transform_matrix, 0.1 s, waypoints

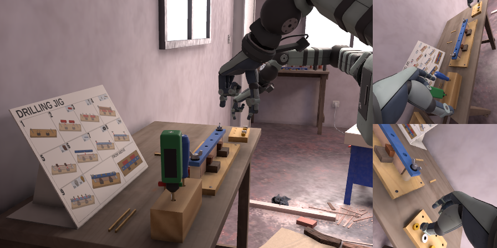R 501 -393 104, 1 1 -100, 98 20 1, 27, tips 13 12 105, 13 66 106, 5 37 62, -9 34 56. L 415 317 285, 1 0 -100, -86 51 -1, 48, tips 13 2 105, 12 -80 106, 5 -36 62, -9 -34 55. Base. Camera 303 1098 432, 27 -94 -23, -96 -27 0
right matrix: -0.197 0.980 0.005 0.501 0.980 0.197 0.008 -0.393 0.006 0.007 -1.000 0.104; gripper: 0.027; thumb: 0.013 0.012 0.105; index: 0.013 0.066 0.106; middle: 0.005 0.037 0.062; ring: -0.009 0.034 0.056
left matrix: -0.509 -0.861 0.005 0.415 -0.861 0.509 -0.003 0.317 0.000 -0.006 -1.000 0.285; gripper: 0.048; thumb: 0.013 0.002 0.105; index: 0.012 -0.080 0.106; middle: 0.005 -0.036 0.062; ring: -0.009 -0.034 0.055
base: 0.000 0.000 0.000

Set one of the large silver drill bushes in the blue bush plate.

right matrix: -0.203 0.979 0.005 0.501 0.979 0.203 0.005 -0.486 0.004 0.006 -1.000 0.079; gripper: 0.023; thumb: 0.012 0.014 0.105; index: 0.013 0.064 0.106; middle: 0.005 0.037 0.063; ring: -0.008 0.034 0.056
left matrix: -0.513 -0.859 0.005 0.414 -0.859 0.512 -0.008 0.318 0.004 -0.009 -1.000 0.285; gripper: 0.047; thumb: 0.013 0.002 0.104; index: 0.012 -0.080 0.105
